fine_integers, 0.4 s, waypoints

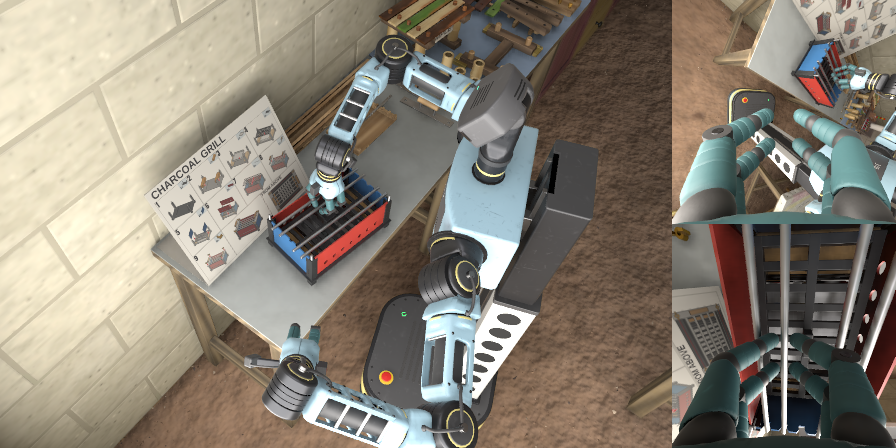R 414 -27 914, 10 -5 -99, -87 48 -11, 10, tips 19 -13 131, 19 14 131, -19 13 131, -19 -13 131. L 302 433 1100, 13 -63 -77, 14 -75 64, 20, tips 19 18 131, 19 -18 131, -19 -18 131, -19 18 131. Base. Camera 142 840 2157, 15 -54 -83, -95 -31 3
41436,-2745,91439,-15666,26518,-1387,1008,1880,-1267,13071,1857,1361,13054,-1857,1334,13085,-1857,-1291,13078,30153,43317,109995,24371,2328,898,1976,1856,1762,13139,1857,-1834,13110,-1857,-1768,13096,-1857,1766,13098,0,0,0

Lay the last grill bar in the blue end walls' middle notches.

41696,-4207,95843,-15666,26519,-1389,1268,1880,-1395,13070,1857,1461,13054,-1857,1402,13086,-1857,-1427,13074,30163,43305,110001,24377,2328,895,2010,1856,1758,13142,1857,-1845,13075,-1857,-1795,13105,-1857,1795,13107,8,9,0
